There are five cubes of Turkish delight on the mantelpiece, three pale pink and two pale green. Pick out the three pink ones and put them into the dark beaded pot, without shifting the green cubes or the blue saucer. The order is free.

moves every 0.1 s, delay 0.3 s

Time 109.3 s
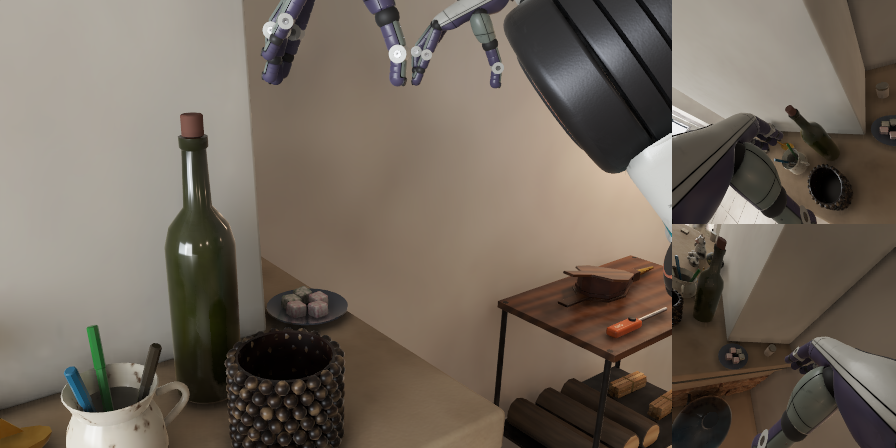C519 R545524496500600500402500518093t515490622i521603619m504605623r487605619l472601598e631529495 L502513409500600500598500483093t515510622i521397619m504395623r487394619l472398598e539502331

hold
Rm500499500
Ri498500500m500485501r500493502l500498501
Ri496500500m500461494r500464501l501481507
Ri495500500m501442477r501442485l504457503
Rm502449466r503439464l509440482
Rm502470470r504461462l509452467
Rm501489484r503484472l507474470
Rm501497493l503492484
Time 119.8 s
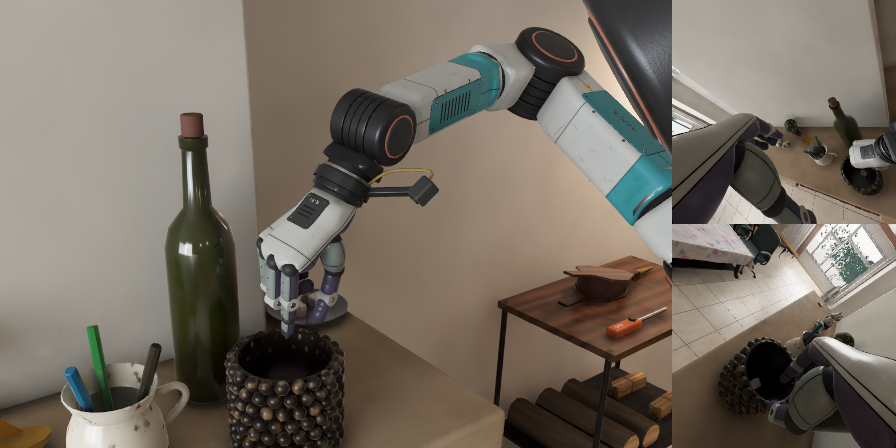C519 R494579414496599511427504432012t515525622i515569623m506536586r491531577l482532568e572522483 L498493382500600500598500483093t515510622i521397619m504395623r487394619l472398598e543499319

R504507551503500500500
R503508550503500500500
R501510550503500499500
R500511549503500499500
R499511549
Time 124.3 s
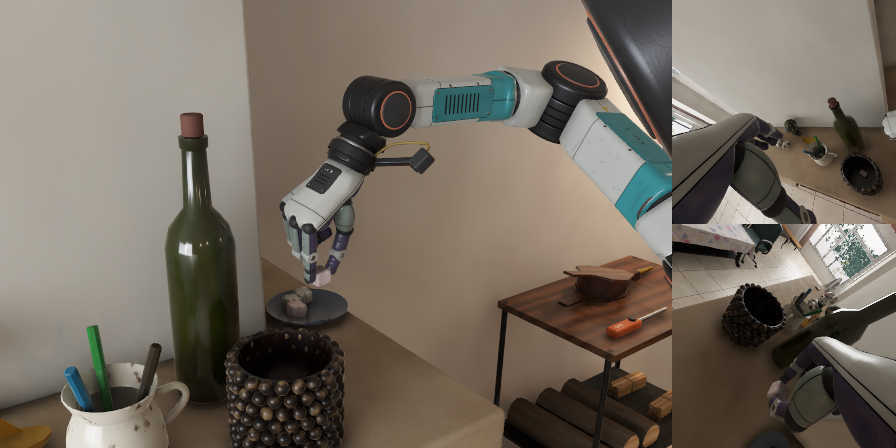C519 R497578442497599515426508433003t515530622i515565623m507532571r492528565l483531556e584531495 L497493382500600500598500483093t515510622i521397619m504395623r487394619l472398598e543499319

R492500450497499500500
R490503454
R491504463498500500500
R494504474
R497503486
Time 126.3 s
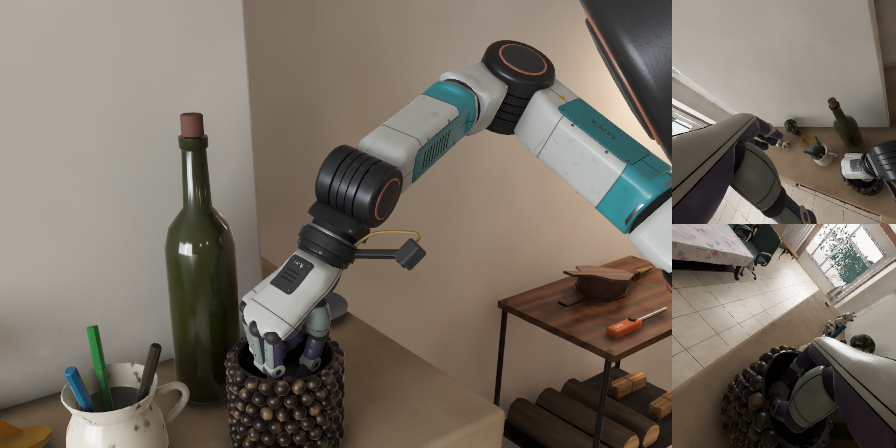C519 R490593401497600509427503432003t515530622i515565623m507532570r492528565l483531556e560525475 L497493382500600500598500483093t515510622i521397619m504395623r487394619l472398598e543499319

Rt500499500i500501500l500500501
Rt500495500i500505500m500500501r500500501
R501498500m500500506r500501506l500500506
R500491500m500502510l500499507
R501483501m500502507l500501507
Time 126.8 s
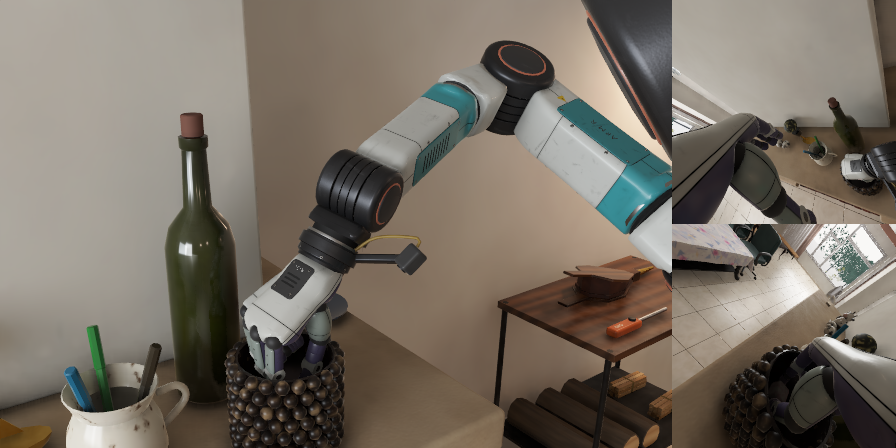C519 R490594401497600509427503432006t515528622i515567623m507532570r492528565l483531556e560525475 L497493382500600500598500483093t515510622i521397619m504395623r487394619l472398598e543499319

R507473506499501500500m500501504r500501503l500501504
R513467514498501501500m499503505r500501503l500501503
R516471530498502501500r500501503
R516482545497502501500m500503505r499501503l500501502
R513493553497502501500m500501503r499501503l500501502
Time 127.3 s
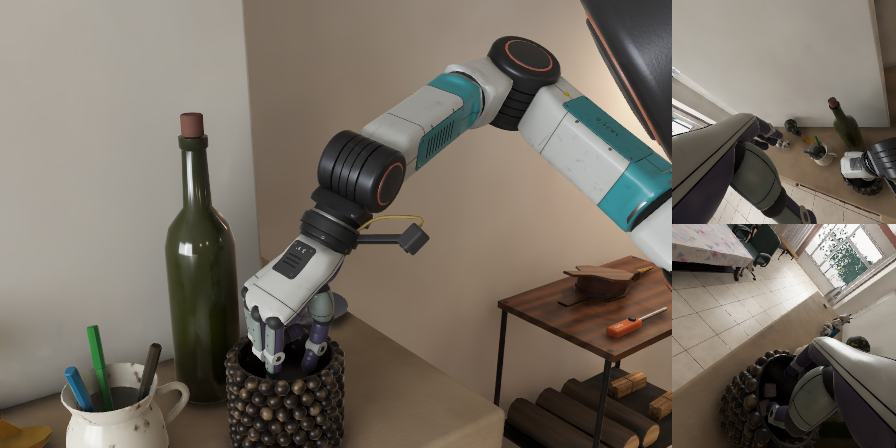C519 R491587402497600508426503432014t515524622i515571623m507533579r492530572l483531564e563523476 L497493382500600500598500483093t515510622i521397619m504395623r487394619l472398598e543499319

R509500554497502501500r500501503l500501505e533528533
R504504554497503501500m500500502e529530528
R500507555497503501500r500500501l500501502e526529522
R497510554497502501500l500500502e522527517
R494511553497502501500e517524513
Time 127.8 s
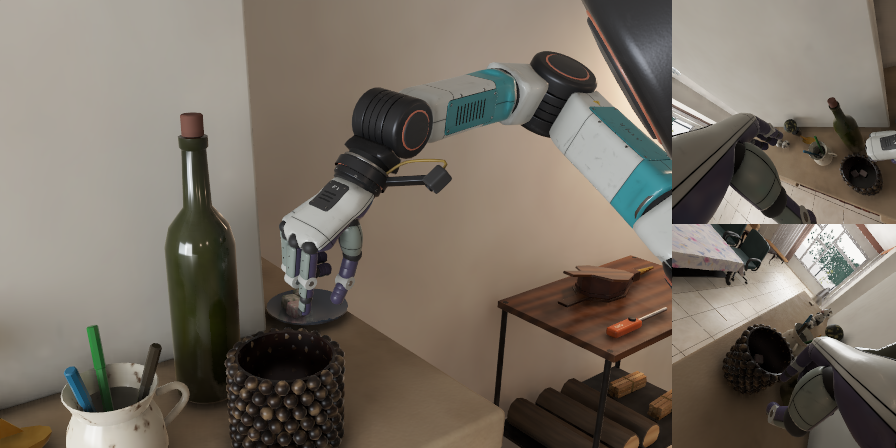C519 R498579425494600503424497435015t515524622i515571623m506536585r491531577l482532567e581531493 L498493382500600500598500483093t515510622i521397619m504395623r487394619l472398598e543499319

R490512553498502501500e511520509
R487512551498503501500
R484512546497503501500
R483511541498502501500e496503500
R486509530499501501500e493498498
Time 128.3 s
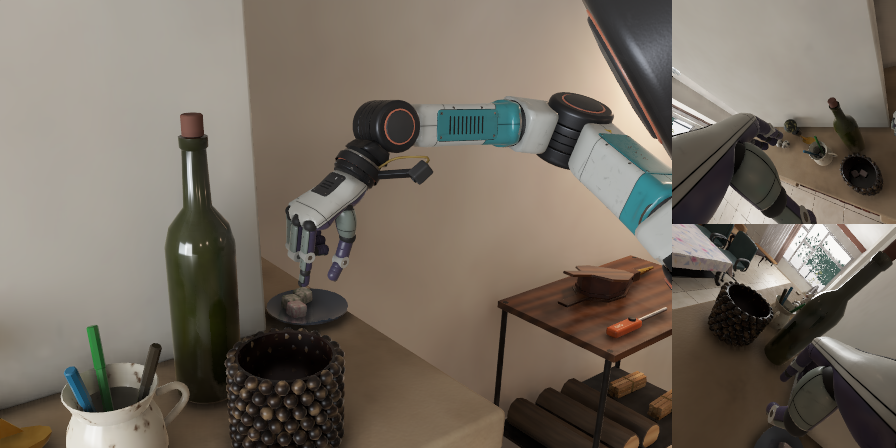C519 R495584455492600497421491439015t515524622i515571623m506536586r491531579l482532570e592545502 L498493382500600500598500483093t515510622i521397619m504395623r487394619l472398598e543499319

R490505518499501501500e494501499
R495502508e497503500
Re499500500
hold
hold
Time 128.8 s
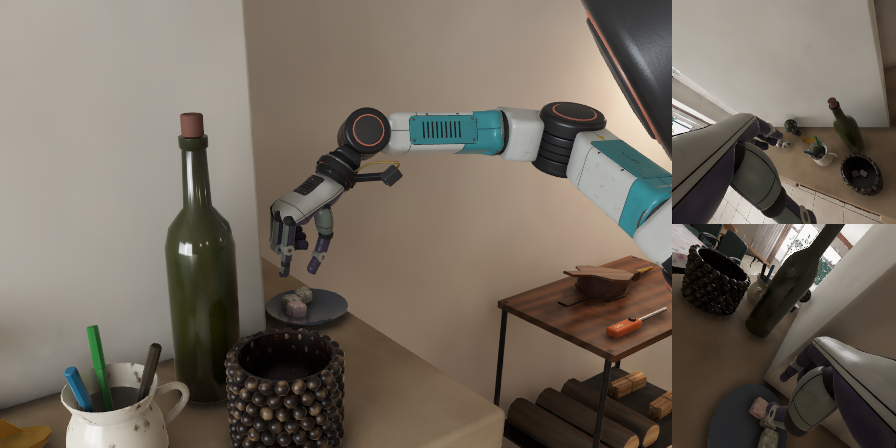C519 R487590474490599493420488442015t515524622i515571623m506536586r491531579l482532570e591548503 L497493382500600500598500483093t515510622i521397619m504395623r487394619l472398598e543499319

R501504500
R501510500
R501518500e501500500
R500523500e498498499
R500523500e499501500
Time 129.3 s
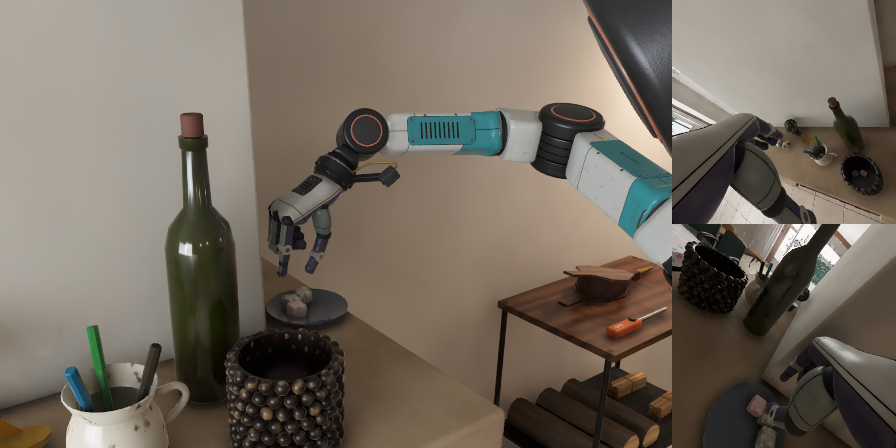C519 R487590474490599493419488442015t515524622i515571623m506536586r491531579l482532570e590548503 L497493382500600500598500483093t515510622i521397619m504395623r487394619l472398598e543499319

R500520500e498502500
R501515500e499501500
R501509499t500502500i500494499
R501505499t500505500i500491499
R500502500t500505500i500493499
